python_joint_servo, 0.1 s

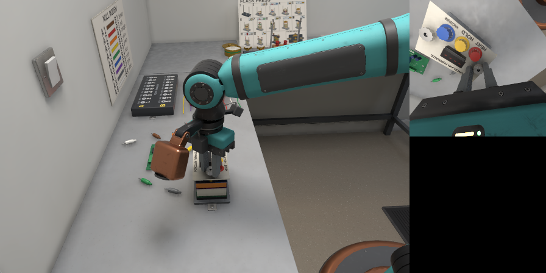R joints -6 -2 108 0 74 -66, 619 60 905, -1 0 -100, -95 31 0, 24. Base. Camera 422 576 1372, 31 -77 -56, -94 -35 -4
arm.servo_j([-0.106, -0.042, 1.888, 0.000, 1.298, -1.150])
arm.gripper.move(0.024)
base.move(0.000, 0.000, 0.000)

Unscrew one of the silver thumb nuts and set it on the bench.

arm.servo_j([-0.099, -0.059, 1.905, -0.002, 1.296, -1.157])
arm.gripper.move(0.023)
